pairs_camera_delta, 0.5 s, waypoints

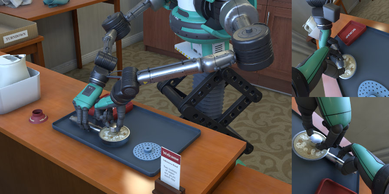R -187 94 1221, -1 89 46, -59 37 -72, 19, tips 16 31 123, 25 65 124, 11 65 124, -10 42 56, -22 42 51. L -100 91 1146, 1 89 46, 68 33 -65, 24, tips 14 -28 124, 24 -67 125, 6 -67 125, -10 -40 61, -21 -40 56. Base. Camera 680, -1 -88 -47

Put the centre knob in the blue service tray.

R: position x=-2 y=+10 z=+8 rotation rx=+0.6 ry=+0.2 rz=-0.1 grip=-15 thumb thumb_x=+5 thumb_y=+44 thumb_z=-24 index index_x=-4 index_y=-22 index_z=-8 middle middle_x=-6 middle_y=-23 middle_z=-11 ring ring_x=+0 ring_y=+0 ring_z=+0 little little_x=+0 little_y=+0 little_z=+0 | L: position x=+0 y=-1 z=-2 rotation rx=+0.0 ry=-36.6 rz=-18.9 grip=-15 thumb thumb_x=+3 thumb_y=-13 thumb_z=-3 index index_x=-2 index_y=+9 index_z=-2 middle middle_x=+0 middle_y=+8 middle_z=-3 ring ring_x=+0 ring_y=+0 ring_z=-4 little little_x=+0 little_y=+0 little_z=-3 | base forward=+0 left=+0 turn_left=+0.0
